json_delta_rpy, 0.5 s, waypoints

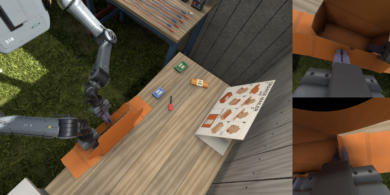R 649 -137 20, 38 -1 -92, -5 -100 -1, 7. L 594 4 44, 62 -11 -78, 1 -99 15, 7. Base. Camera 893 -191 1025, -21 41 -89, 77 63 10

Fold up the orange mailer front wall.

{"right": {"position": {"x": -3.7, "y": 3.4, "z": -9.7}, "rotation": {"roll": -0.4, "pitch": -1.7, "yaw": 1.9}, "grip": 0.00}, "left": {"position": {"x": -89.3, "y": 42.8, "z": 14.6}, "rotation": {"roll": 0.2, "pitch": -0.2, "yaw": -1.8}, "grip": 0.09}, "base": {"forward": 0.0, "left": 0.5, "turn_left": 0.0}}
